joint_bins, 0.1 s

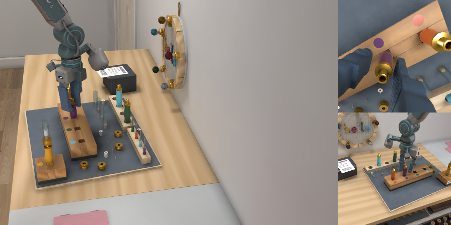R joints -34 41 109 1 29 65, 465 292 102, 1 1 -100, 52 85 2, 33. Torso joints 249. Base. Camera 625 -1000 822, 11 86 -51, 99 -10 4

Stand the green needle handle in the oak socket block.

128 121 128 128 135 128 94 128 128 128 128
